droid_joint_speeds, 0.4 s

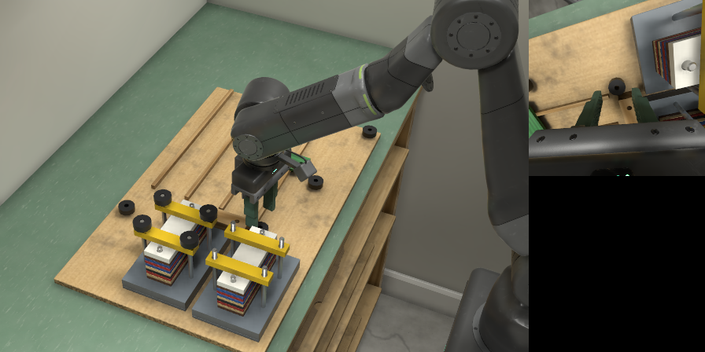R joints -11 33 90 0 57 -160, 530 23 66, 0 0 -100, 17 99 0, 43. Torso joints 412. Base. Camera 153 911 1008, 29 -69 -66, -91 -41 3

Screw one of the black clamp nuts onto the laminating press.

[0.00, 0.10, 0.06, 0.00, -0.16, 0.02, 0.61, 0.000, 0.000, 0.000, 0.000]
